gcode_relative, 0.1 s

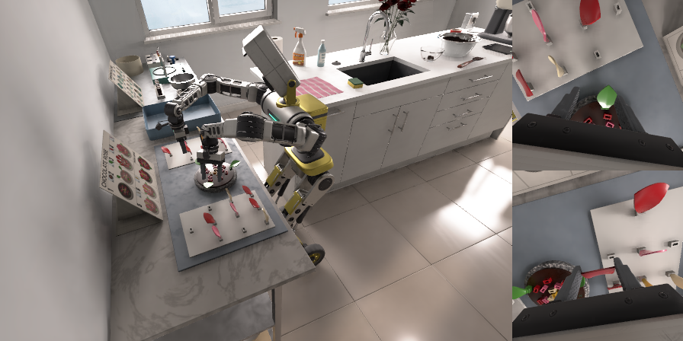R 510 -212 124, 0 0 -100, -1 -100 0, 58. L 441 58 110, 19 27 -94, 78 -63 -2, 64. Base. Camera 569 965 895, -27 -71 -65, -92 39 -5

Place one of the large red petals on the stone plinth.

T1 G91 G1 X-3.0 Y22.8 Z2.9 A0.0 B-0.3 C0.0 S53.9
T2 G91 G1 X-18.2 Y13.8 Z2.5 A-1.5 B3.2 C-7.9 S72.2
